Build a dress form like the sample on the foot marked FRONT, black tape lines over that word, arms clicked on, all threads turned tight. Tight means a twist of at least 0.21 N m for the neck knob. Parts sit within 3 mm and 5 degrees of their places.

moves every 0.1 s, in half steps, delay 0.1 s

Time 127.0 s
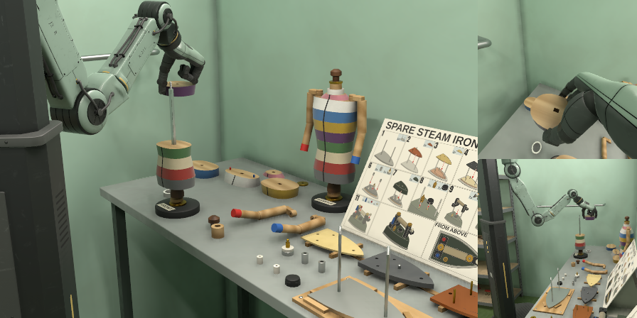C516 R459560676476591533579499561053t519507649i520604650m508554576r487551567e414559575

R538452421
R534458422
R530464427
R525474440
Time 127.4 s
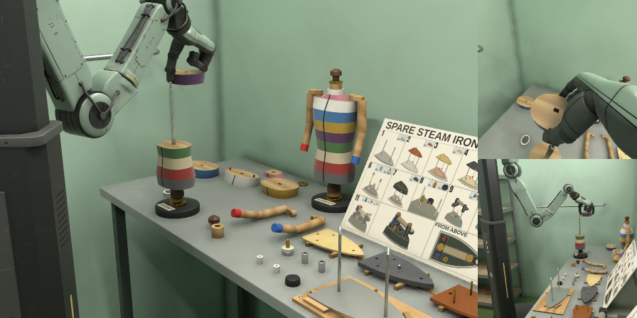C516 R467550657476591533579499561053t519507649i520604650m508554576r487551567e418559571

R517482455
R510490476
hold
hold
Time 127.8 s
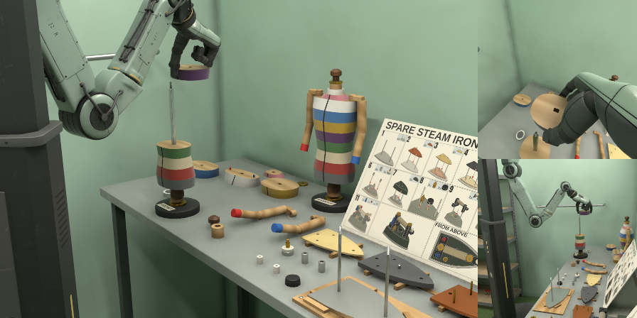C516 R469548652475591532579500561053t519507649i520604650m508554576r487551567e420559569

hold
Rt502521499r500501500
hold
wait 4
R476498496500498500500
